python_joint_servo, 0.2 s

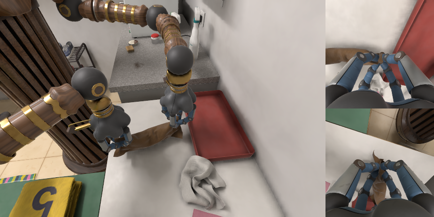R joints 57 82 -90 126 83 -95 -19, 552 -226 911, 0 0 -100, 5 100 0, 7, tips 0 -13 176, 13 0 175, 0 13 175, -10 -3 174. L joints 13 84 -87 79 84 -91 -27, 736 -62 909, 0 -1 -100, 5 100 -1, 8, tips 0 14 177, 13 0 176, -2 -13 176, -11 1 175. Torso joints 251. Base. Camera 834 -444 1419, -26 62 -74, 94 33 -5
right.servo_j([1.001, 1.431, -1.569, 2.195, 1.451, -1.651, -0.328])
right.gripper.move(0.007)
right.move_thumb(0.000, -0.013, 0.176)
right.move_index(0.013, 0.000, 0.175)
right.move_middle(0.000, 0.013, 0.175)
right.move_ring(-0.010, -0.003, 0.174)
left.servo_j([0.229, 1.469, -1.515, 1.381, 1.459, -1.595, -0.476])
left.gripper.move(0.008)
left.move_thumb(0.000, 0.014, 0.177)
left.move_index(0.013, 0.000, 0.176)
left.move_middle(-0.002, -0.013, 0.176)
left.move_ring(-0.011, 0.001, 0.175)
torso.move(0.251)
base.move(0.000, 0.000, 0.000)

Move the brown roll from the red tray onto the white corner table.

right.servo_j([1.013, 1.419, -1.575, 2.215, 1.448, -1.661, -0.224])
right.gripper.move(0.000)
right.move_thumb(0.000, 0.000, 0.167)
right.move_index(-0.008, 0.000, 0.161)
right.move_middle(0.000, -0.008, 0.161)
right.move_ring(0.008, 0.000, 0.162)
left.servo_j([0.183, 1.466, -1.516, 1.334, 1.448, -1.588, -0.573])
left.gripper.move(0.000)
left.move_thumb(0.000, 0.006, 0.173)
left.move_index(0.002, 0.000, 0.170)
left.move_middle(0.000, -0.001, 0.170)
left.move_ring(-0.001, 0.000, 0.170)
